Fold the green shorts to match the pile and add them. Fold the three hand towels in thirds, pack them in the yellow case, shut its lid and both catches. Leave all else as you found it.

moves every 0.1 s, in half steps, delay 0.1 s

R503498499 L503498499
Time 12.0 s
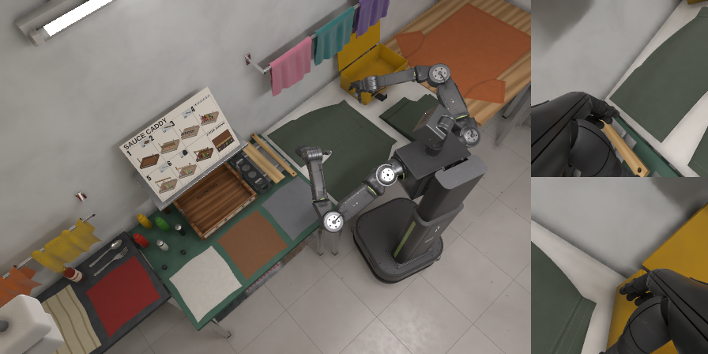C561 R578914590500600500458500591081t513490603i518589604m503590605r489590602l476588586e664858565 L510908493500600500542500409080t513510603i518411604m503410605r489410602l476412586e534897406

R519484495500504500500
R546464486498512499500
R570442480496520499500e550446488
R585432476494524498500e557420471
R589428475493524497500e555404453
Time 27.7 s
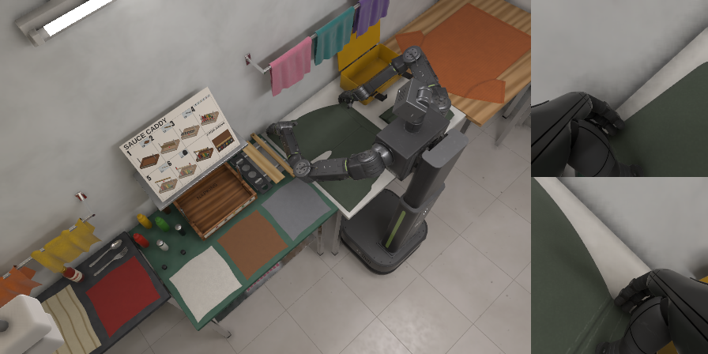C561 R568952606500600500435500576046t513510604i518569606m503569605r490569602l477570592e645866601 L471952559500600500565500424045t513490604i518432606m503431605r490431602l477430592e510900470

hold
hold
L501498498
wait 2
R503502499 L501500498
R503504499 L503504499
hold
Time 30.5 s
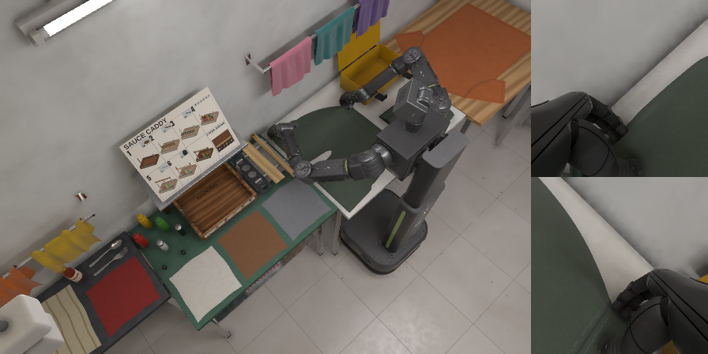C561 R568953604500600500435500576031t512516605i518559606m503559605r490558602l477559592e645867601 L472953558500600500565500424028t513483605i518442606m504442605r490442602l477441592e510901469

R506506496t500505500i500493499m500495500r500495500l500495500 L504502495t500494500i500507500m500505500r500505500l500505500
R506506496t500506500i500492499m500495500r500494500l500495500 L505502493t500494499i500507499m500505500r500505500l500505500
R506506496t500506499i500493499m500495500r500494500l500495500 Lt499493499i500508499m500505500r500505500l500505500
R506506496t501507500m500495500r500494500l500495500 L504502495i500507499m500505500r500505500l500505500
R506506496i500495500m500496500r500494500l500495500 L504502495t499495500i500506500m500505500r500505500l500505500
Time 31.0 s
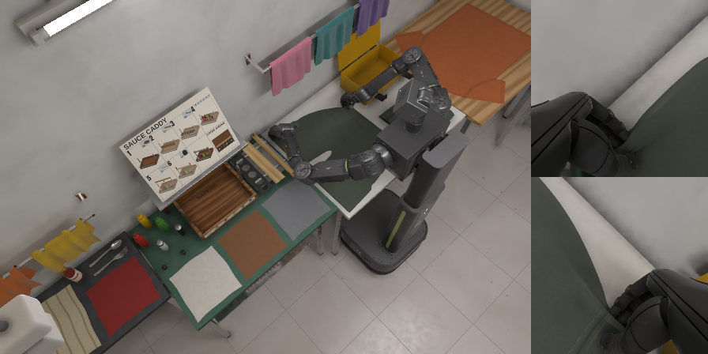C561 R569953603500600500435500576018t512520605i518550605m503551605r490550602l477551592e646867601 L472953557500600500565500424014t513478605i518452606m504450605r490450602l477449592e510901468

R506506496t500506500i500495500m500496500r500494500l500495500 L504502495t499494500i500506499m500505500r500506500l500505500
R506506496t500507500i500494500m500496501r500494500l500495500 L504504495t499493500i500508498m500505500r500506500l500505500
R506506496t501508499i500493499m500495500r500494499l500495500 L504504495t499497500i500504499m500506500r500506500l501505500
R508506497t501509499i500493498m500495500r500495499l501495500 L505504493i499503499m500506499r500506499l501505500
Rt501504499i499493498m500494500 Lt499497499m500507499
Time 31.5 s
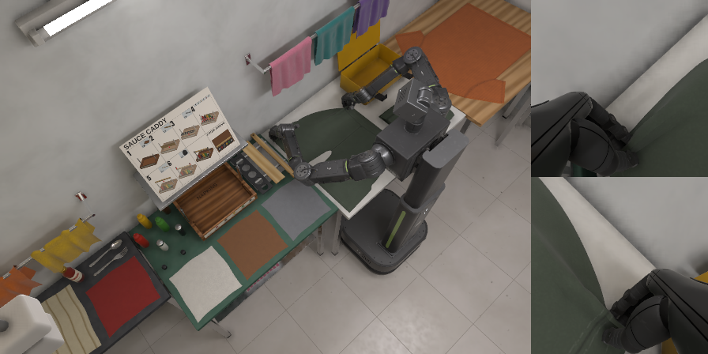C561 R570953603500600500435500576006t512526605i518545606m503544606r489540602l476543592e646867601 L473953556500600500565500424008t514477606i519455606m503456607r489459603l477457592e510901467

Rt501505499i499497499m500497499 Lt501477493i498512495m500505497
Rt502521493i498488496m501495497 Lt503461483i498520491m501509494
Rt505537482i497480490m501491494 Lt505452472i497525486m501512492
Rt507546472i497475486m501487492
hold
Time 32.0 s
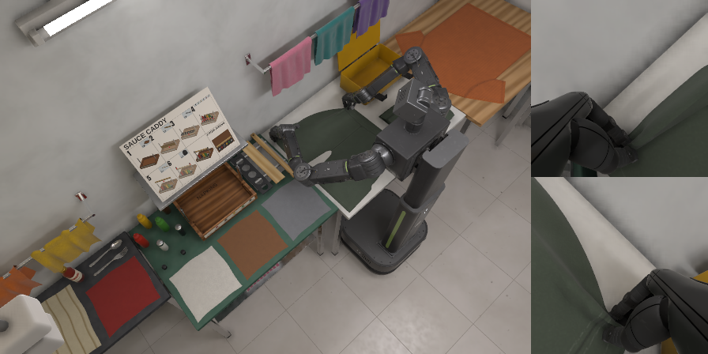C561 R570953602500600500435500576003t512527605i518543606m504542606r489539602l477540592e647867601 L473953556500600500565500424000t515472605i518460605m504460605r489462602l477460592e510901466

L502504501
Li496524486m500511494
Ri497474485
Rm501486492
Lt504457472i496524485
hold
R502504501 L503498499m501511493
R503496499 L506488496
R504488500t507544472 L507478494
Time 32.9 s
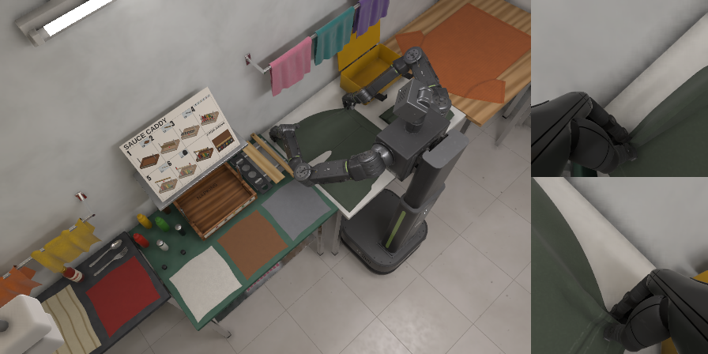C561 R570953602500600500435500576002t512528605i518543606m503542606r489539602l477540592e647867601 L474953556500600500565500424000t516471605i518459605m503461605r489462602l477460592e510901466

R504482500 L507470492
R505478498 L507464492
R503476497 L507464492
R506476496501500503500 L511462487502500501500
R507480494503500503500 L516456481506500502500e490482472
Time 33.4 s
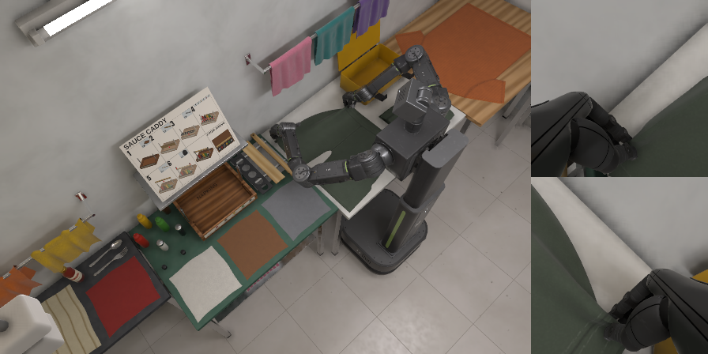C561 R571949602500600500435500576002t512528605i518543606m503542606r489539602l477540592e648865601 L475946554500600500565500424000t516470605i518458605m503461605r489462602l477460592e508899463

R507482492505500504500 L521452474507500505500
R508482490506500507500 L524448471507500505500
R508484490508500507500 L526448472507500505500
R510484491508500507500 L526448472507500505500
R510484491509500506500 L526448472506500507500
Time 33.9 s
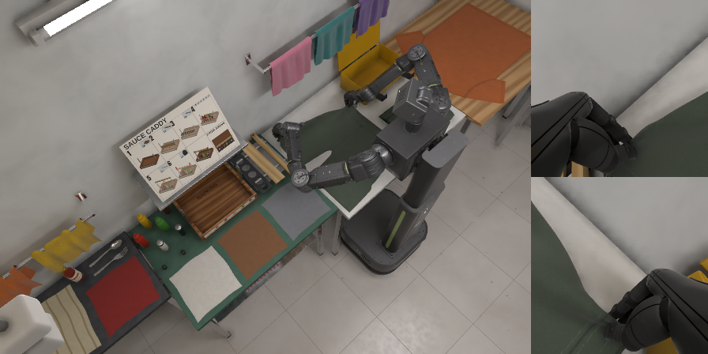C561 R572945600496600505435494576002t512528605i518543606m503542606r489539602l477540592e651864602 L479936549496600505565506424000t516470605i518458605m503461605r489462602l477460592e506895454

R511484489509500506500 L525450469506500507500
R509484488508500507500 L525448469506500507500
R511484489506500507500 L524448471509500506500
R511486489506500507500 L528450468509500506500
R513486488507500505500e507498498 L534454462509500506500
